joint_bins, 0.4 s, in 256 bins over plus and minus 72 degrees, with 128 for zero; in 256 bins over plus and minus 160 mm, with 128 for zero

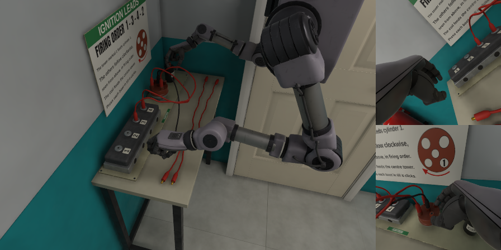R joints 10 19 97 55 -64 7, 550 -241 979, 2 63 -77, 99 7 9, 28, tips 14 25 125, 22 68 125, 5 68 125, -11 40 65, -27 38 59. L joints -35 -1 128 -18 -30 10, 354 300 969, 43 16 -89, -90 -4 -44, 28, tips 15 -25 124, 22 -68 125, 5 -68 125, -11 -40 66, -27 -38 59. Torso joints 573. Base. Camera 43 814 1647, 27 -68 -68, -93 -38 1

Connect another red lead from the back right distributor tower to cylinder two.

102 116 148 68 146 131 74 128 128 128 128 128 128 128 128 128 128 128 128 128 128 128 128 128 117 103 124 143 75 128 128 128 128 128 128 128 128 128 128 128 128 128 128 128 128 128 128 128
